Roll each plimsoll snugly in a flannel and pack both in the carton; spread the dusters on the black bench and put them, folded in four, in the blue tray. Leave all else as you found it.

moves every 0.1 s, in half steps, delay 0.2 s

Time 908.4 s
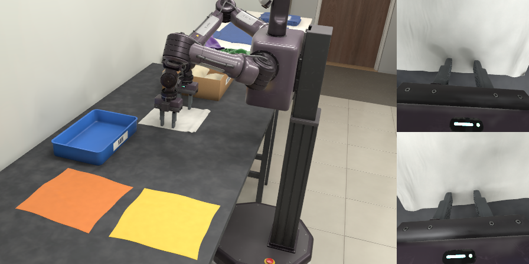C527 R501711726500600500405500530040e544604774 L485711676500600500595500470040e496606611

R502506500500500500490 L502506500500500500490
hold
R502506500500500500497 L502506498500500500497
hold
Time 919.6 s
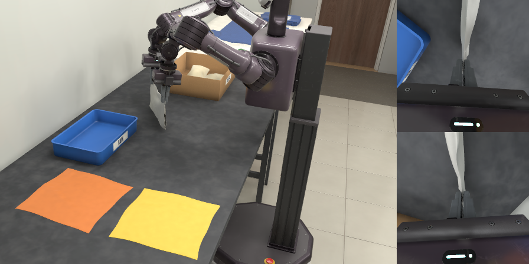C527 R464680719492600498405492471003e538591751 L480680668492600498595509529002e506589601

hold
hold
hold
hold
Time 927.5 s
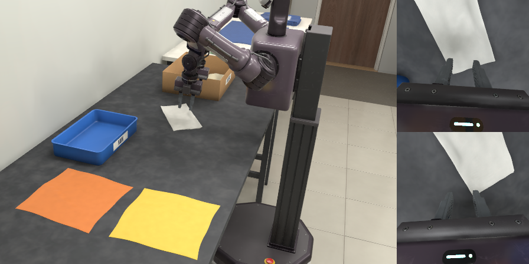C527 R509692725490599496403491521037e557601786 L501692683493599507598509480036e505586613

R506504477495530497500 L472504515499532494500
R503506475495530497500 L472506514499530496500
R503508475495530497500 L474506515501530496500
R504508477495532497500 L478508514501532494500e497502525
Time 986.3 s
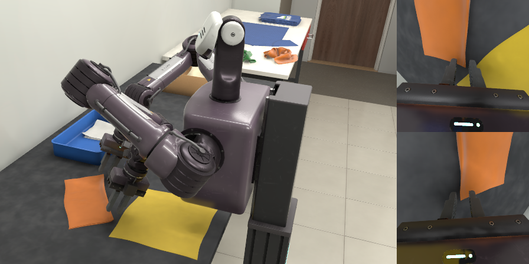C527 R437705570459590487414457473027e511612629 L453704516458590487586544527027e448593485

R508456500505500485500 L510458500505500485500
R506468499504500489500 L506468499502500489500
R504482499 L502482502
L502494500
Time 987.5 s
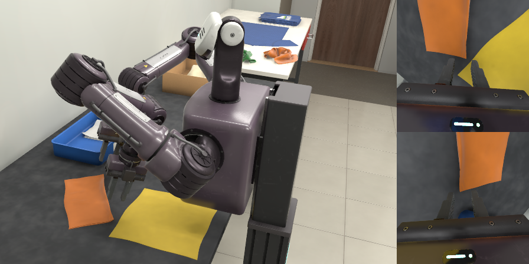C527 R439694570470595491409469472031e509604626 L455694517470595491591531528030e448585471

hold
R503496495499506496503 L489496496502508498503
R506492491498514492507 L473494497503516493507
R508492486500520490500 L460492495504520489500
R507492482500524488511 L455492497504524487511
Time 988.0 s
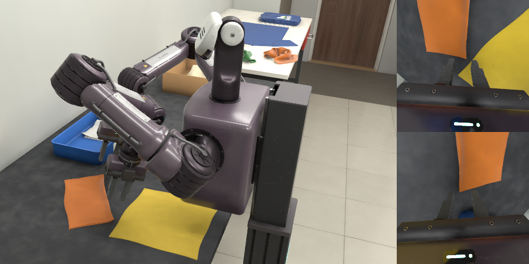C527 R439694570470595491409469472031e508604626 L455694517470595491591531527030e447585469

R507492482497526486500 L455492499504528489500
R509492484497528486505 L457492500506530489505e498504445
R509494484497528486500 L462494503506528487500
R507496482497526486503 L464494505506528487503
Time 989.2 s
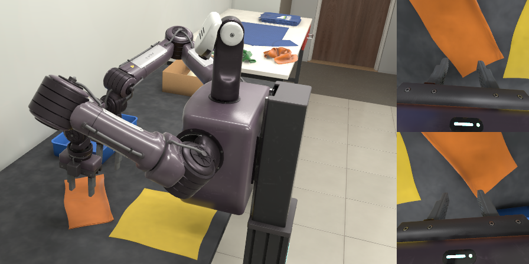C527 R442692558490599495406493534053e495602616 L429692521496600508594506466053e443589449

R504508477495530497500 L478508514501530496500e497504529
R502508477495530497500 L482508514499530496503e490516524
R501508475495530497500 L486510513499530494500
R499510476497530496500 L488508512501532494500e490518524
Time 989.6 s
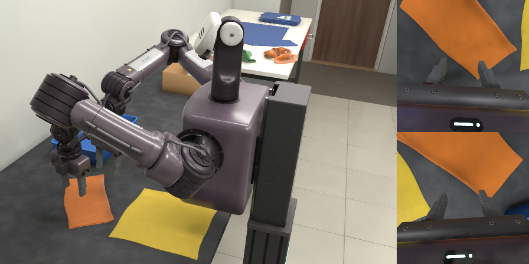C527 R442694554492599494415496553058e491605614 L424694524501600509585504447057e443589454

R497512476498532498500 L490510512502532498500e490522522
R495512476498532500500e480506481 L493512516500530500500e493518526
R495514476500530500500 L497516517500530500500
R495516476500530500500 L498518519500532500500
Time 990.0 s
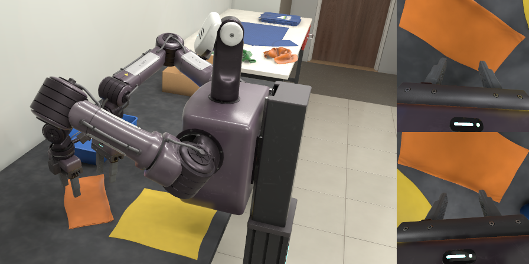C527 R442697548492599493432500574058e488607611 L420696528508599508568500426060e440593458

R495520476500532500500 L499520518500532502500e496518533
R496522478500532502500 L499520518500530502500e493524528
R499524484500530502500 L500522512500530500500e495520527
R498524490500526500500 L502526508500528500500e497518525
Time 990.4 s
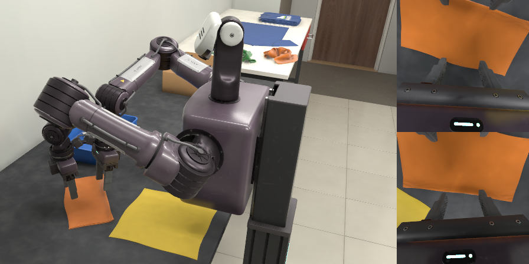C527 R440701543491599495452500588058e483610606 L419701532509599505548500412060e440596465

R499528496500516500500 L503530504500516500500e490530514
R502532498 L502532500e487536505
R502528500 L502526498e490528502
R502520500 L502518500
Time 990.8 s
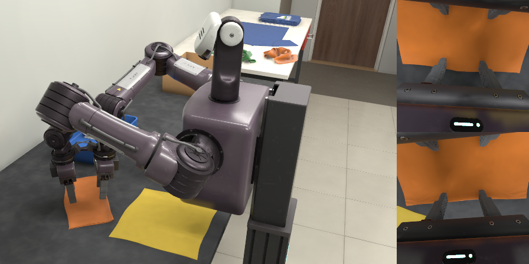C527 R440707541490599497469500595058e480613603 L419707534510599503531500405060e438601469

R502510500 L502510500
R504506501500500500503 L502506500
R504506501500500500503
R502506502500500500503
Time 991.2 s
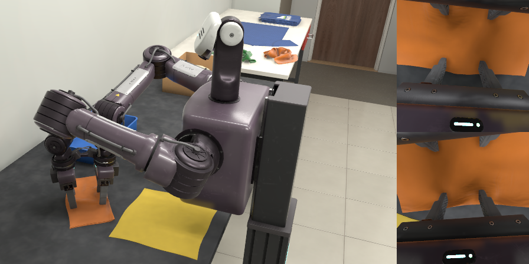C527 R439711541490599497469500595058e479616603 L419711534510599503531500405060e437605469

R502506500500500498490 L502506500500500500490
R504506499500500498490 L504506499500500500490
R504506501502498500490 L502506500502500500490
R504506501500498500490
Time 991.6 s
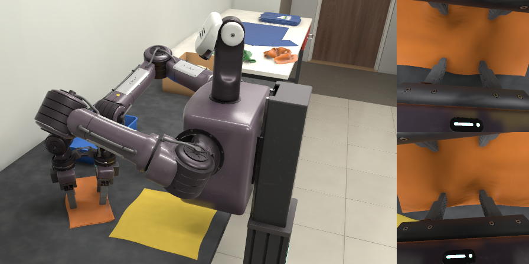C527 R439711541490599497470500595059e479616603 L419711534510599503531500405060e437605470

R504506499500500500490
R504506501500500500490 L504506499500500500490
R502506502500500500490
R502506502500500500503
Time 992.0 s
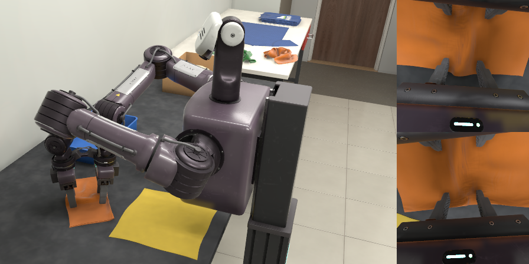C527 R440711541489599497469500595050e479616603 L419711534510599504531500405051e437605469

hold
hold
hold
hold
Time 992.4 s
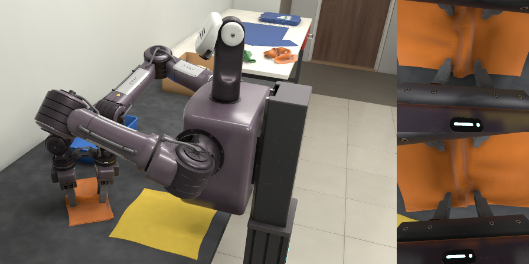C527 R439711541489599497470500595041e479616603 L419711534510599503530500405041e437605470

R504506499500500498490 L502506498500500500490
R504506499500500498490 L502506498500500500490
R504506501502498500490 L502506498500500500490
L502506498500500500490
R502506500500500500490 L502506498500500500490
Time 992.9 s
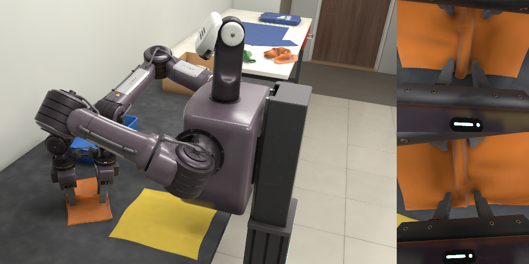C527 R439711541490599496470500595042e479616603 L419711534510599503530500405032e437605470

R502506500500500500490 L502506498500498500490
R502506502500500500490
L504506497500500500504
hold
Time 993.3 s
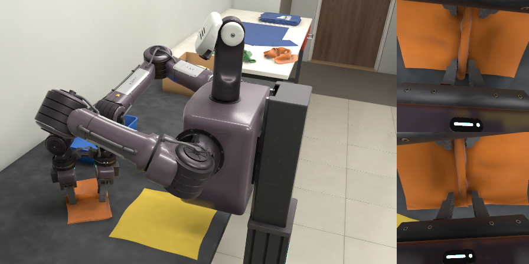C527 R440711541490599497469500595032e479616603 L419711534509600503530500405020e437605470

R504506499
R504506499500500500490 L502506498500500498490
R504506499500500500490 L502506498500500498490
R504506499500498498493 L504506497500500500490
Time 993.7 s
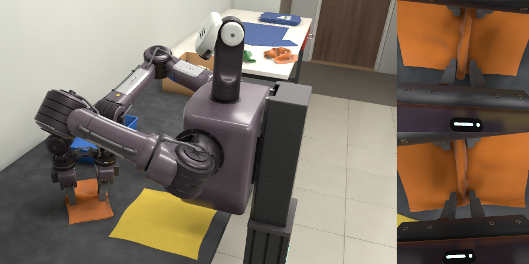C527 R439711541489599497470500595023e479616603 L419711534509600503531500405024e437605470

hold
L502506498500500500492
R504506499500500500500
hold
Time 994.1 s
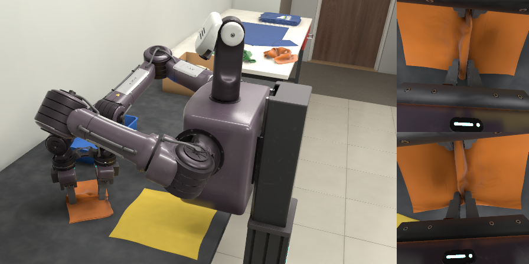C527 R439711541490599497469500595009e479616603 L419711534509599503530500405015e437605470

hold
L502506498500498500496
hold
L502506498500500500495
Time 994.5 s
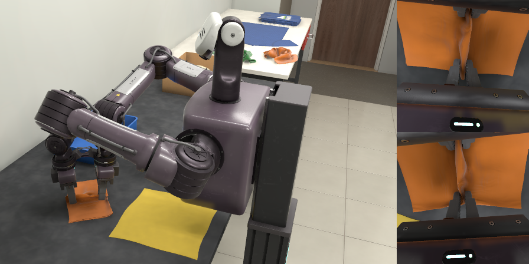C527 R439711541489599497469500595009e479616603 L419711534509599503530500405011e437605470

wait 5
L502506498500500500490
hold
hold
hold
hold
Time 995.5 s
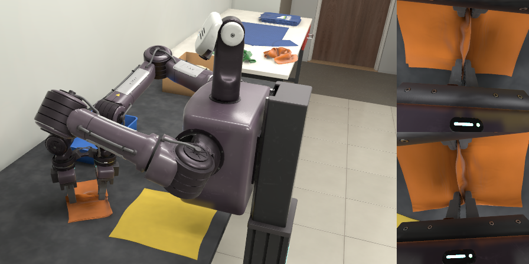C527 R439711541489599497470500595009e479616603 L419711534509599503530500405005e437605469

hold
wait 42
R504498499 L502496498
R504486499 L502486498
R504472499 L502472500
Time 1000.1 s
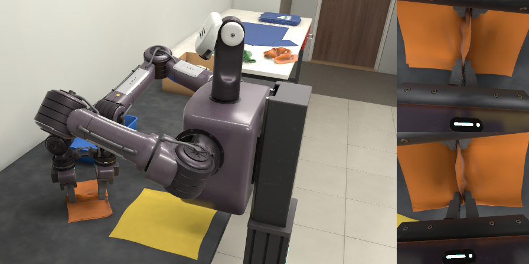C527 R439711541490599497469500595009e479616603 L419711534510599503530500405004e437605469

R504462499 L504460499
R504456499 L504456499
R502454500e506472497 L502454498
R502454500e507462493 L502454498
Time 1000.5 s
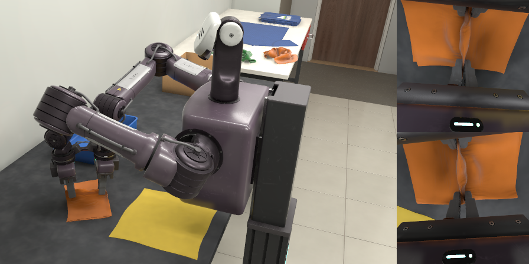C527 R440705541490599497469500595009e480614604 L419704534509599504531500405004e438602468

R502454500e511454492 L502452500
R502452500e511460494 L502450500
R502450500e511468496 L502448500500498500500
R498448502500492500500e513466495 L500450498500492500500
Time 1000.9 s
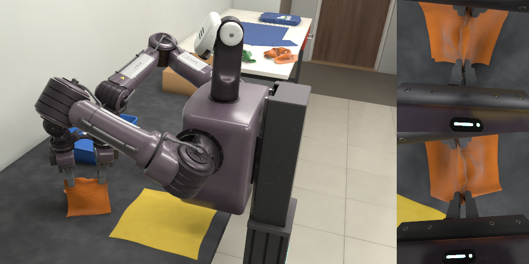C527 R440694541490599497469500595009e483605604 L419694534509599503531500405004e440596466

R493450507502484500500e517458495 L497452496500486500500
R488454511502480500500e517462495 L493454495500480500500
R486462511500478500500e514476497 L493460495502476500500
R484468511502476502500 L493468497502476502500
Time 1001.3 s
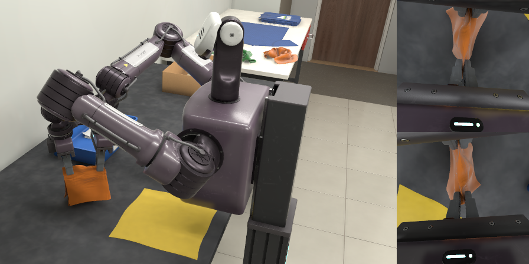C527 R438683542490599496462499592009e486597603 L418683534509599504538501407004e442591464

R484472511505474505500 L494474499503474504500
R484476511503472506500 L494474499503472506500
R482476514503472506500 L494474499505472505500
R482476514505472505500 L496478499505472505500
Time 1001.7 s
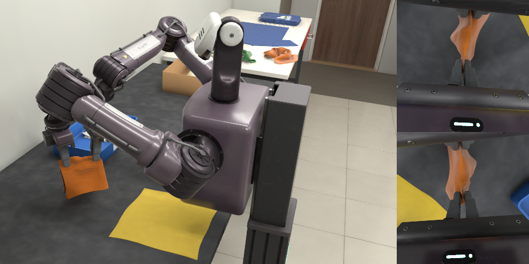C527 R435677544489599496445497583009e489592602 L416677533506599508555503417004e443589461

R480478512505474505500 L496480499503472506500
R480480512505474505500 L494480499503472504500e503494493
R480482514503472504500 L494480499505472503500
R478482514503472504500 L496482499505474505500
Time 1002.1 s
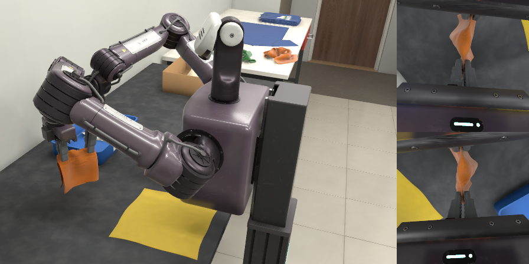C527 R430672547486599497429492570005e491589602 L415672533500599512572508431004e443589457

R478484512505472505500 L496484501503474506500
R478486512505472505500 L494486501503472506500
R476490515503474506500e500492492 L494488501505472505500
R474492515503474506500 L494492499505472503500
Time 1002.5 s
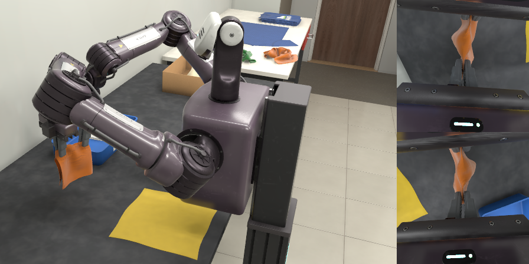C527 R425668550484599496416488552005e492587602 L413668533494599514584512447004e444588454

R474492513503474506500 L496494499503474504500
R480496512503478506500 L498496500503480504500
R487498509503486504500e492508500 L498498500503486504500
R495498505502494502500e492510500
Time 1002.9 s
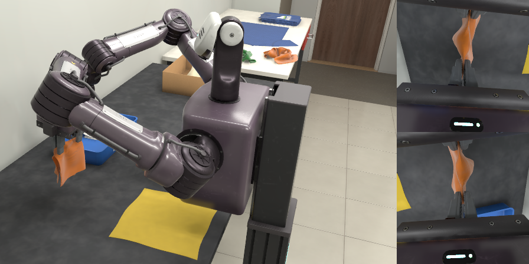C527 R419667554481598495408484534005e492585601 L411666534488598515592517465004e443588453

L502500500500498500500
hold
R504498497500500500500
hold
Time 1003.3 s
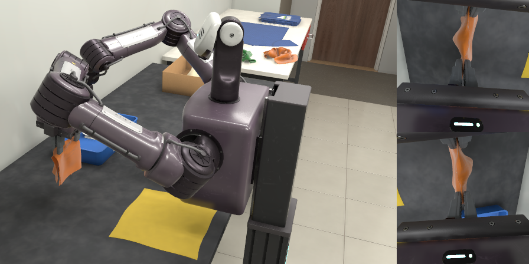C527 R417667555480598495406482530005e492586601 L411667534487598515594517470004e443589452

hold
hold
hold
hold
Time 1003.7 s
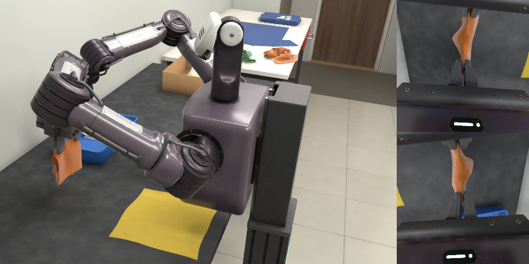C527 R417667555480598495406482530005e492586601 L411667534487598515594517470004e443589452

hold
B500498500
B500491500
R502498502 B500481500
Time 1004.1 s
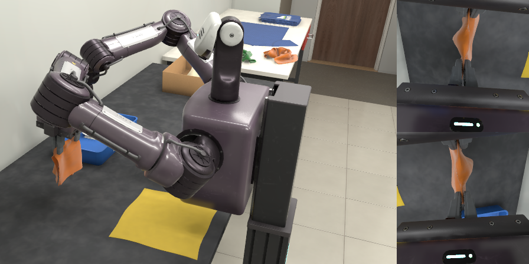C527 R417667555480598495406482530005e492586601 L411667534487598515594517470004e443589452

B500469500
B500458499
B500450499
B499445499
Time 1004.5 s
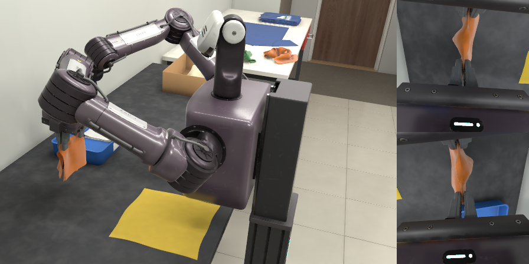C527 R420667563480598496406482530005e494586608 L414667542487598516594517470004e445589460

B499441499
B500439500
B500440500
B500444499
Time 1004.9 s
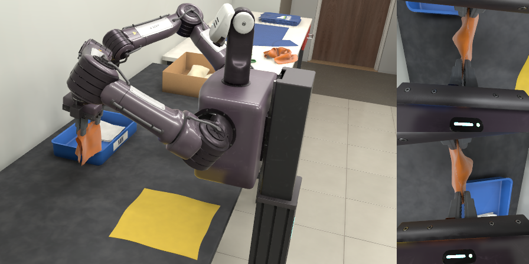C527 R427667585480598495406482530005e502586631 L421667564487598515594517469004e453589483

R502500500 B500449499
B500456499
L501498494 B500465500
B500475500
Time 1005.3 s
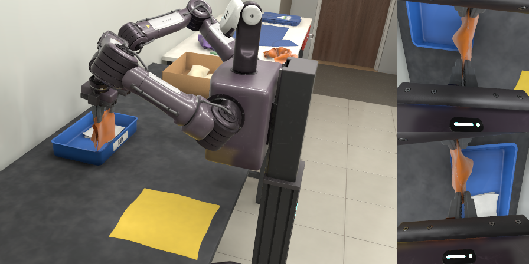C527 R436667612480598495406482530005e510586655 L429667591487598515594517469004e460589507

B500486500
hold
hold
hold
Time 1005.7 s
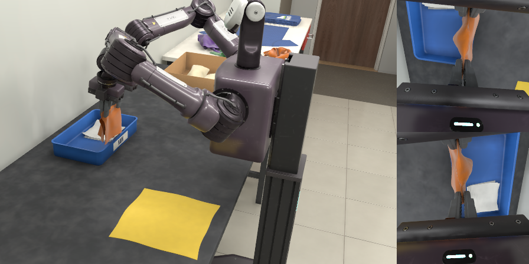C527 R439667621480598495406482530005e513586666 L432667601487598515594517469004e464589518

hold
hold
hold
hold
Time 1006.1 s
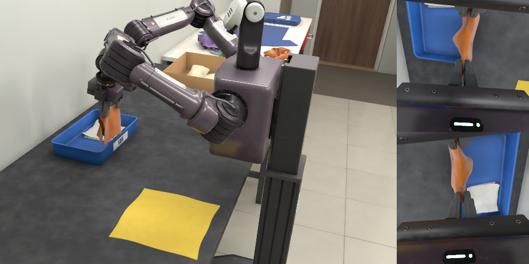C527 R439667620480598496406482530005e513586666 L432667599487598515594517469004e464589518

hold
hold
hold
R475498507501500506500 L475498507501500506500
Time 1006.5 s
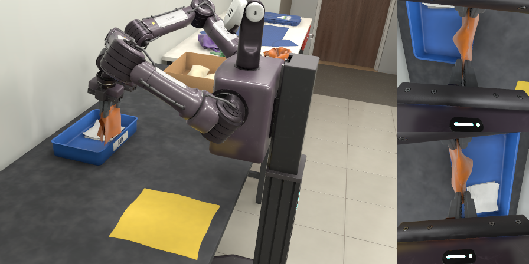C527 R439667621480598495406482530005e514586666 L432667600487598515594517469004e464589518

R444496515504500511500 L444496515504500511500
R421496521505500515500 L418496520505498515500
R407496526505500517500 L405496522506498519500
R405496526506498519500e469514467 L405496524508500521500e495512536
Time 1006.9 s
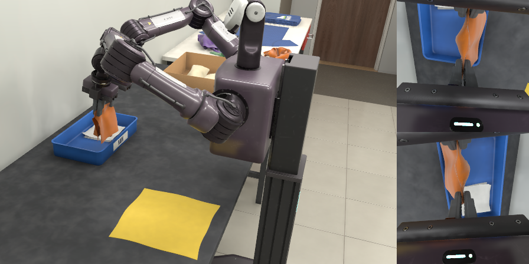C527 R430666623475597497407477530005e512587665 L424666602482597517593523470004e464589520

R408496528508500521500e471514467 L407496524508500521500e495512536
R412494527506500521500e470520469 L411494523506498521500
R414496527506500519500 L413496525506498521500
R416502528505500517500 L415500526505500517500
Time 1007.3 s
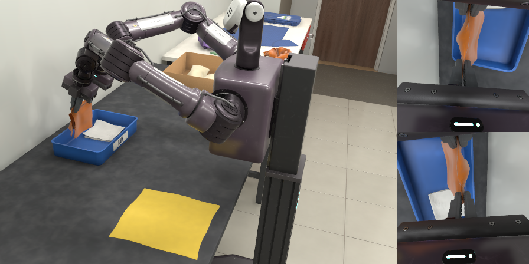C527 R409666629462592502412463528005e506589658 L402666608468592522588537472004e463591527

R420504528505500517500 L417502524505500515500
R433506523505500515500 L432506519505500515500
R452510517505500513500 L452510513505500513500
R472524512 L471522508504500509500
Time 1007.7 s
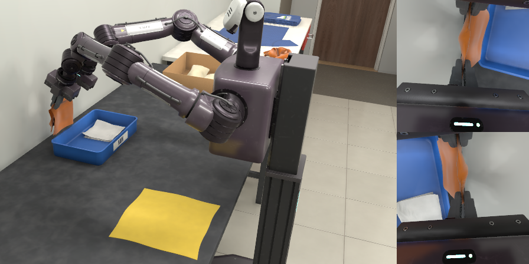C527 R390666635451587505417451526005e499596652 L384667613457587525584548474004e461597537

R487538507 L484536503
R496546501 L494546499
R504546501 L506548497500500498500
R522542496500500498500 L523542492
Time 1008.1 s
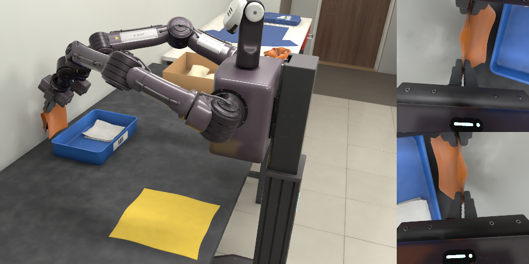C527 R384673637447585506419447525005e495602649 L377673615453584526581553474004e460603540

R539536490499500496500 L539536489497500496500e497504484
R550534486499500496500 L548532485497500496500e497498484
R552532486497500496500 L552532484499500496500
R552532484497500494500 L553532482499500494500
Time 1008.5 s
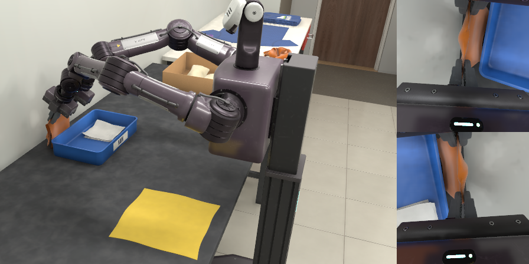C527 R389682635449586505418449526005e495605652 L382682614455586526582551474004e458605537

R554532484498500492500 L552532482497500493500
R554530484498500492500 L552530482497500493500
R554526485499500494500 L554526484498498492500
R554520485499500494500 L554520484499500494500
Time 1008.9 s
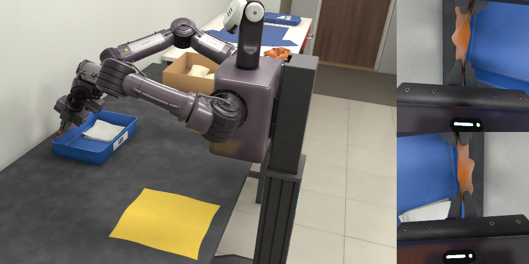C527 R400690632452588504416453526005e498605659 L393690610459588524584547473004e457605531

R552516484499500494500 L552518482497500496500
R546518485499500494500 L548518483497500496500e500498490
R544522487 L542520486499500496500
R541524490499502496500 L539524489499500496500
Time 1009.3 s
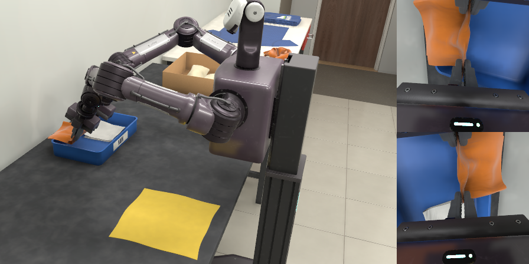C527 R411694628456590503414457527005e501605664 L405695607462590523586544473004e456605526

R535526491 L537526489499500496500
R529526492500500498500 L529526490
R523526493 L523526492
R517526495 L517526493
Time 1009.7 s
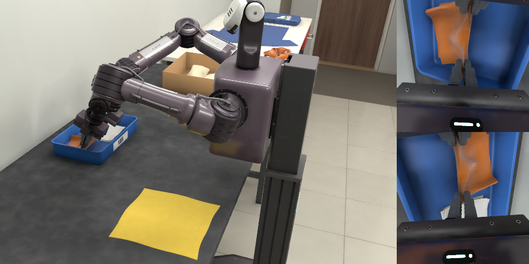C527 R419700626458591503413459528005e502606666 L412700604464591523587541473004e456606523

R516528497 L515526495
R512522498 L509522496
R506514499 L506514499
L502506500
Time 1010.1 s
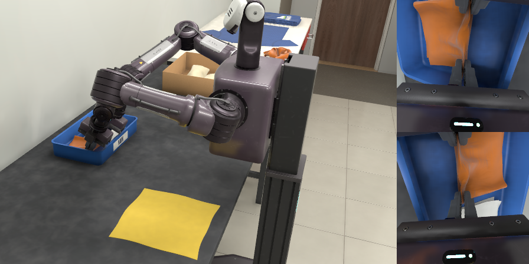C527 R423706625458591503413459528006e502609668 L416706603465591523587541472004e455609522

R502502500 L502502498
hold
hold
R502500500500500500511 L502500498500500500512
hold
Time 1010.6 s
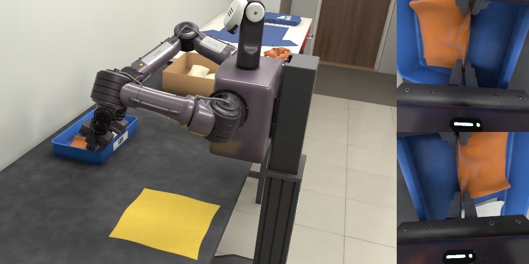C527 R423708625458591502413459528006e501610668 L416708603464591523587541473004e455610522

hold
hold
hold
hold
L502498502
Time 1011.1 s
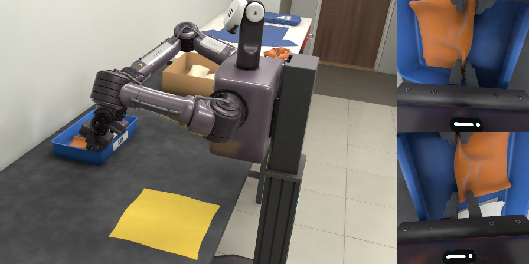C527 R423708625458591502413459528017e502610668 L416708603464591523587541473012e455610522

hold
hold
hold
hold
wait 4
